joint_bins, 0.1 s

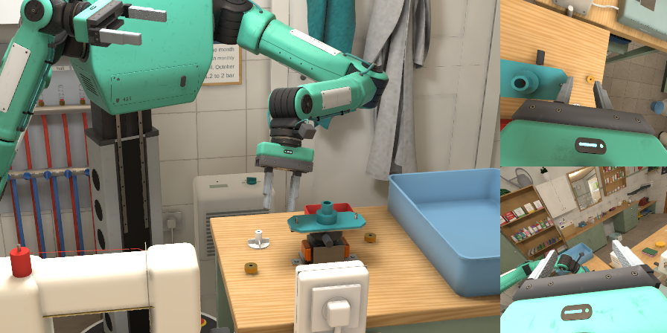R joints 42 34 -3 141 -118 73 28, 500 -167 504, 72 69 -7, 67 -72 -17, 110. L joints 65 33 -73 105 -121 71 49, 620 47 143, 34 -34 -88, -38 -90 20, 41. Torso joints 744. Base. Camera 1683 -672 733, -79 48 -37, 52 85 0

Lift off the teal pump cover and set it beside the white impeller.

128 128 128 128 128 128 128 255 122 144 131 137 121 106 109 94 128 128 128 128
